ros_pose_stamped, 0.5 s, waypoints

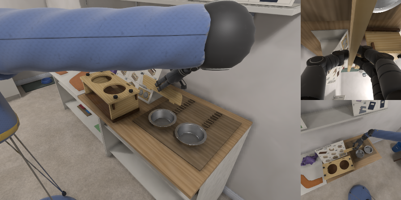R 815 -340 190, 7 68 -73, -97 21 10, 4, tips 0 -14 176, 15 13 178, -15 12 177. Base. Camera 55 -794 685, 68 48 -56, 58 -82 0
pose: {position: {x: 0.8153, y: -0.3402, z: 0.1897}, orientation: {x: -0.569, y: 0.734, z: 0.268, w: 0.255}}
gripper: {position: 0.0038}
thumb: {thumb_x: 0.0000, thumb_y: -0.0137, thumb_z: 0.1756}
index: {index_x: 0.0152, index_y: 0.0126, index_z: 0.1775}
middle: {middle_x: -0.0152, middle_y: 0.0124, middle_z: 0.1774}
base: {forward: 0.0000, left: 0.0000, turn_left: 0.000}

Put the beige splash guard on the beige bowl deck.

pose: {position: {x: 0.8110, y: -0.1540, z: 0.2360}, orientation: {x: -0.546, y: 0.747, z: 0.306, w: 0.224}}
gripper: {position: 0.0000}
thumb: {thumb_x: 0.0000, thumb_y: 0.0090, thumb_z: 0.1645}
index: {index_x: 0.0152, index_y: -0.0044, index_z: 0.1705}
middle: {middle_x: -0.0152, middle_y: -0.0056, middle_z: 0.1694}
